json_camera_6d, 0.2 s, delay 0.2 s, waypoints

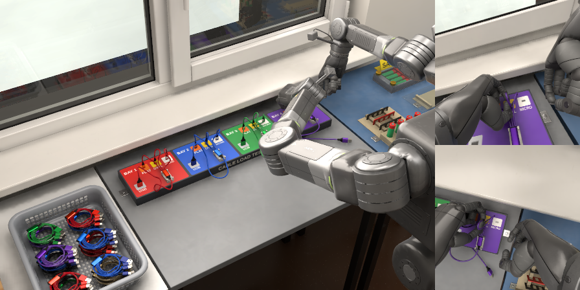R 352 -150 1804, -3 99 -17, -21 16 96, 9, tips 18 30 106, 17 64 108, 6 43 74, -10 40 66, -21 39 59. L 259 -125 1830, 27 47 84, 63 57 -52, 0, tips 16 -38 107, 19 -54 109, 6 -45 63, -10 -44 55, -22 -42 51. Base. Camera 1160, 0 -75 -67
{"right": {"position": [0.352, -0.150, 1.804], "rotation": [-0.977, -0.063, -0.204, -0.212, 0.159, 0.964], "gripper": 0.009, "thumb": [0.018, 0.030, 0.106], "index": [0.017, 0.064, 0.108], "middle": [0.006, 0.043, 0.074], "ring": [-0.010, 0.040, 0.066], "little": [-0.021, 0.039, 0.059]}, "left": {"position": [0.259, -0.125, 1.830], "rotation": [0.726, -0.671, 0.148, 0.634, 0.570, -0.523], "gripper": 0.000, "thumb": [0.016, -0.038, 0.107], "index": [0.019, -0.054, 0.109], "middle": [0.006, -0.045, 0.063], "ring": [-0.010, -0.044, 0.055], "little": [-0.022, -0.042, 0.051]}, "base": [0.000, 0.000, 0.000]}

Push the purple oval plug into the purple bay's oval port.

{"right": {"position": [0.352, -0.150, 1.804], "rotation": [-0.977, -0.063, -0.204, -0.212, 0.159, 0.964], "gripper": 0.009, "thumb": [0.018, 0.030, 0.106], "index": [0.017, 0.065, 0.108], "middle": [0.006, 0.043, 0.074], "ring": [-0.010, 0.040, 0.066], "little": [-0.021, 0.039, 0.059]}, "left": {"position": [0.257, -0.111, 1.837], "rotation": [0.726, -0.669, 0.157, 0.635, 0.565, -0.527], "gripper": 0.000, "thumb": [0.023, -0.067, 0.083], "index": [0.026, -0.026, 0.083], "middle": [0.006, -0.045, 0.062], "ring": [-0.010, -0.043, 0.056], "little": [-0.022, -0.042, 0.051]}, "base": [0.000, 0.000, 0.001]}
